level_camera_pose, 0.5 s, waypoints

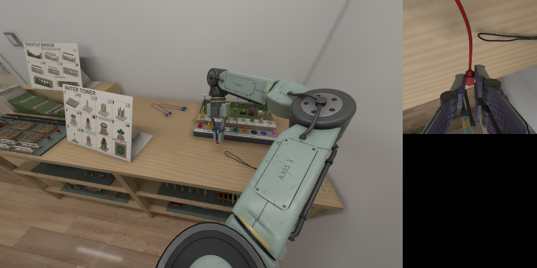R 74 416 428, 3 89 -46, 89 -23 -39, 12. Base. Camera 533, 0 68 73, 100 0 0
R519604357503589454589477461012 B500500500

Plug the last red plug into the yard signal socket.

R522594383517598511595487470000
